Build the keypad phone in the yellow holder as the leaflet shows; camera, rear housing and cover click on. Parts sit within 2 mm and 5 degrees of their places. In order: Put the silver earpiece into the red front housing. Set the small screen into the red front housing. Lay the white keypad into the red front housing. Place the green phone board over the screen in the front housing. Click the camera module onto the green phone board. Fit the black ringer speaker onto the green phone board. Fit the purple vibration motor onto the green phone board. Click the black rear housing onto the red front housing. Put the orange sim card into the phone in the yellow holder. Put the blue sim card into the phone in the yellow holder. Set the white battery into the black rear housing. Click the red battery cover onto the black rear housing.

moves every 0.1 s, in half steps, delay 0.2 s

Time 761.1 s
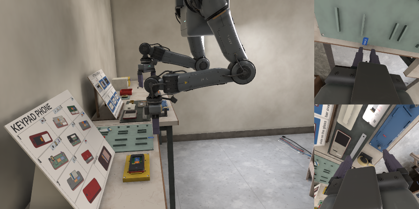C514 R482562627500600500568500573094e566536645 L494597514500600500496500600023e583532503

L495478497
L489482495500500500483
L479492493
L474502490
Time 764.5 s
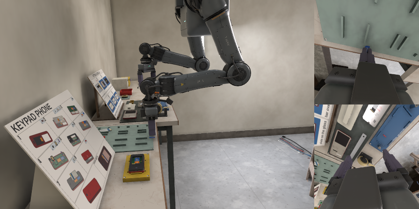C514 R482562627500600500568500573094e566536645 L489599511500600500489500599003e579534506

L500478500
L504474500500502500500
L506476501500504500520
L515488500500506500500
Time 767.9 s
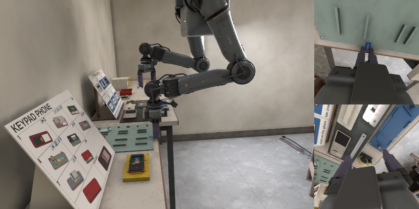C514 R482562627500600500568500573094e566536645 L494601511500600500497500600014e583532504

L496468489498508499500
L492470474498520499500
L484474449500538500500
L478482424500554500500
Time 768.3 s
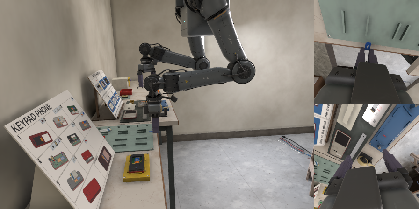C514 R482562627500600500568500573094e566536645 L493595510500600500502500600014e583532506

L474490404498568499500
L472494390494578499500
L469496382480582495500
L469494377467582491500
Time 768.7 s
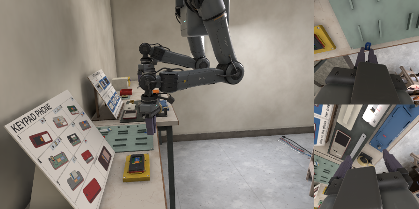C514 R482562627500600500568500573094e566536645 L488591492500600499544501590014e576534518

L471492372461582484500
L471492378461578480500
L471498392466570478500
L477504408471558478500
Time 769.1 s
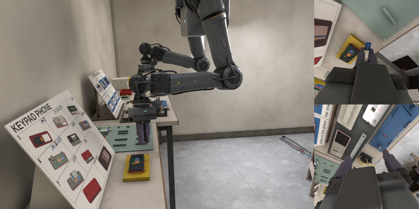C514 R482562626500600500568500573094e566536645 L482590465502597475588510546014e568537499

L484510435479540484500
L490514460487524490500
L497512483495512496500
L500508496
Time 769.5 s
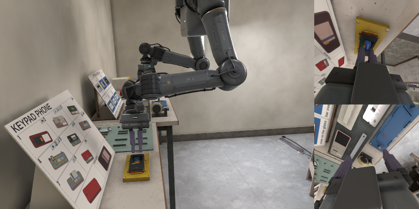C514 R482562626500600500568500573094e566536645 L477591447502590455600501507014e563531472

hold
hold
L499500502
hold
hold
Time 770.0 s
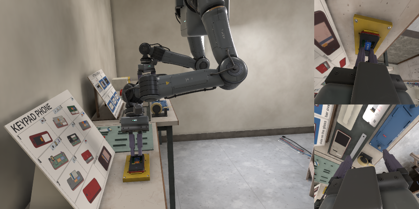C514 R482562627500600500568500573094e566536645 L477593446502589455600500504014e562529467

hold
L500504500
L500508500
L500508500501502498500
L499508502
L499506502500500500500
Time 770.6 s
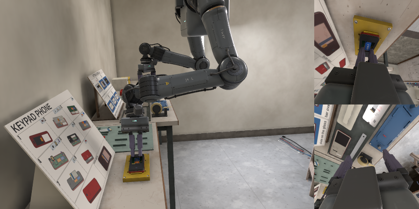C514 R482562627500600500568500573094e566536645 L477594446502589455600500504014e562529467

L500504500
hold
hold
hold
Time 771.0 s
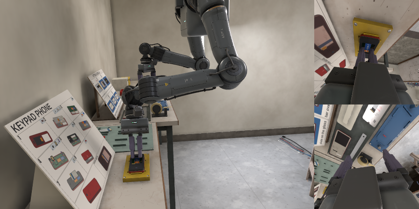C514 R482562627500600500568500573094e566536645 L477595446502589455600500504014e561529466

hold
hold
L500500500500500500506
hold
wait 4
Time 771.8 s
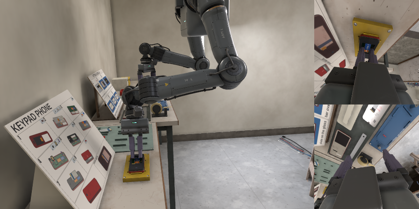C514 R482562627500600500568500573094e566536645 L477595446502589455600500504020e561529466

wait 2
L500492500
L501486503
L496484514504498500500
L491486529510496502540
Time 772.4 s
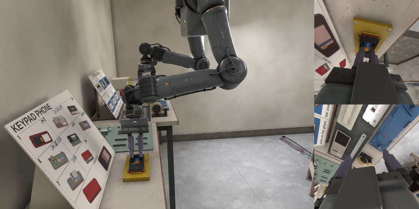C514 R482562626500600500568500573094e566536645 L477594446502589455600500504020e561529467

L479488554518494504540
L470494579525492503540
L460500600531490504540
L456502612537488506500
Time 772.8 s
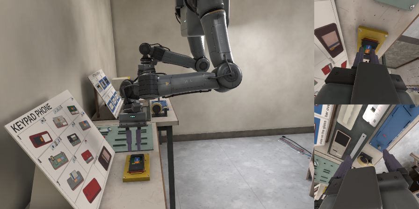C514 R482562626500600500568500573094e566536645 L474591455501593464600501507028e560534478

L453502615538488504500
L450502616537488502500
L446502612526486501500
L446500605511486501500
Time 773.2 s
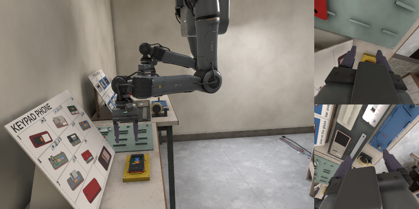C514 R482562627500600500568500573094e566536645 L464591480500600491599501516061e549540505

L446500601502486501500
L445502600500486500500
L442502601500488500500
L442500601502488501500
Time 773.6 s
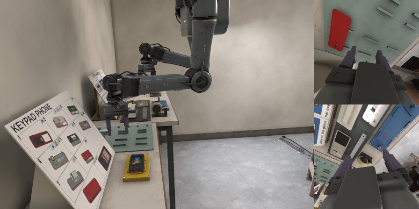C514 R482562626500600500568500573094e566536645 L452592503500600500596500527061e540540512

L443500599502486501500
L445502600502488501500
L451506592500490500500
L459512578500490500500
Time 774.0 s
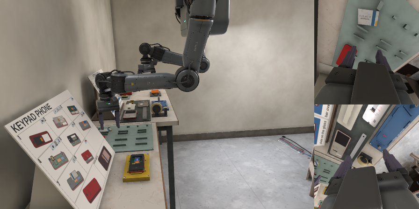C514 R482562627500600500568500573094e566536645 L440592525500600500593500536061e529538512

L470520554501492503500
L483524532501496503500
L494520513
L498510504
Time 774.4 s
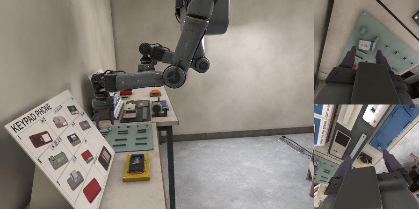C514 R482562627500600500568500573094e566536645 L431595540500600500591500542061e517534514

L499504502
L500502500
hold
hold
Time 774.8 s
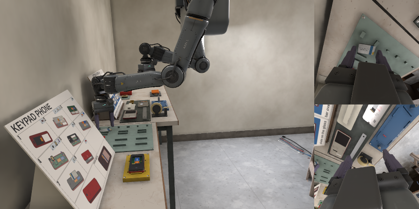C514 R482562627500600500568500573094e566536645 L431597541500600500591500542061e516534513

L500506500
L500512500
L501514498
L500512500
L500510500
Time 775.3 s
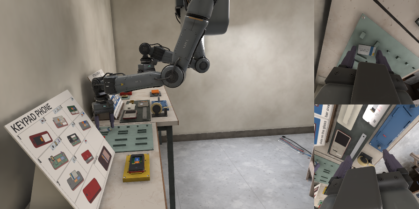C514 R482562627500600500568500573094e566536645 L431599541500600500591500542061e515534513

L500506500
L500504500
hold
hold
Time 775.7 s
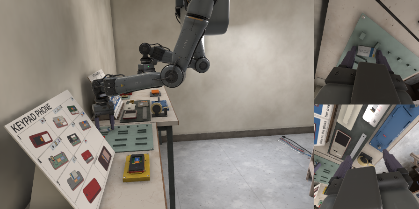C514 R482562627500600500568500573094e566536645 L431601541500600500591500542061e515534513

hold
L500500500500500500489
hold
hold
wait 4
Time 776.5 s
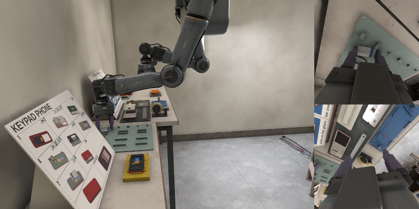C514 R482562627500600500568500573094e566536645 L431601541500600500591500542052e515534513

hold
L500492500
L500484500
L500476500
L501470498501498498500
L503468493501490498500
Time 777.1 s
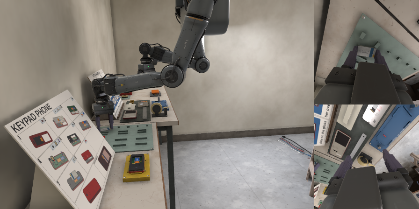C514 R482562627500600500568500573094e566536645 L431599541500600500591500542052e515534513

L507472486500480500500
L515480474500464500500
L521486459498446499500
L527494446498432499500
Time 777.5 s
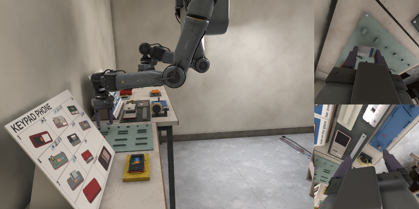C514 R482562627500600500568500573094e566536645 L432593539500600500587500549052e518535514

L532498442500424500500
L532500442500420500500
L532500442500420500500
L532500440500420500500
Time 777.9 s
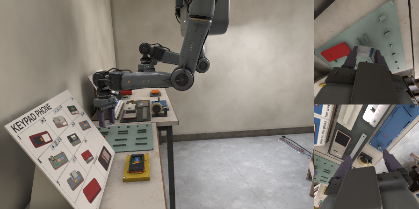C514 R482562626500600500568500573094e566536645 L437591529500600500554500584052e526537512

L534502441498420499500
L534502441498420499500
L532500440500420500500
L532500440500420500500
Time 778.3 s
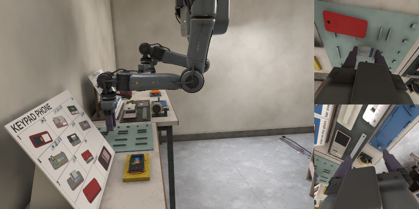C514 R482562627500600500568500573094e566536645 L445591516500600500495500600052e535539508

L532500440500420500500
L532500442498420499500
L532500442498420499500
L532500442500422500500
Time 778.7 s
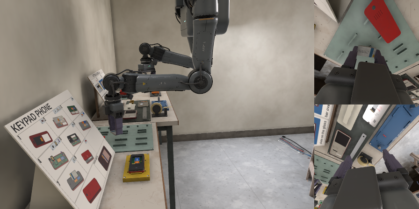C514 R482562627500600500568500573094e566536645 L452591503500600500438500578052e542540504

L532500440500422500500
L531500439500420500500
L531500439498420499500
L531500439498420499500
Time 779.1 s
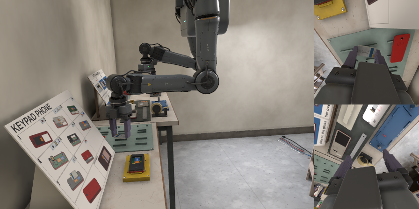C514 R482562627500600500568500573094e566536645 L459591490500600500404500529052e547540501

L529500438500420500500
L527500438500420500500
L526500439500422500500
L527500438500420500500
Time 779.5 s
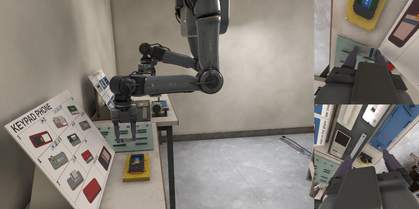C514 R482562627500600500568500573094e566536645 L466591476500600500405500468052e549540498

L527500438498420499500
L525500437498422499500
L522500438500422500500
L522504444500428500500
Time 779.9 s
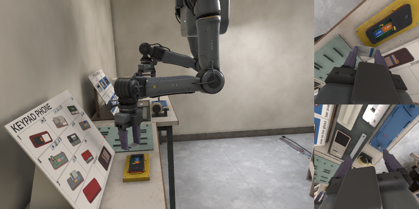C514 R482562627500600500568500573094e566536645 L472591462500600500441500419052e549539494

L518506451500440500500
L513512467501458498500
L507514481499474497500
L502512492498488499500
